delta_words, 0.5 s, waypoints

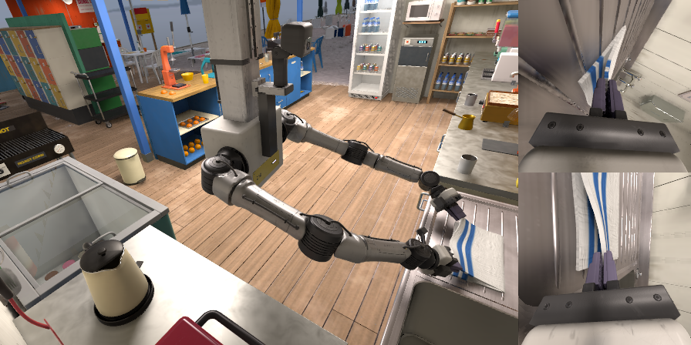R 582 775 605, 90 43 6, 44 -89 -12, 3. L 736 776 834, 37 43 -83, 30 -89 -33, 4. Base. Camera 1712, -4 53 85, 100 7 0

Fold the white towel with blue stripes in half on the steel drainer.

R left 15 up 5 near 1 tipaway 0 open 17 L left 6 up 4 away 14 tipaway 1 open 16 B500500500
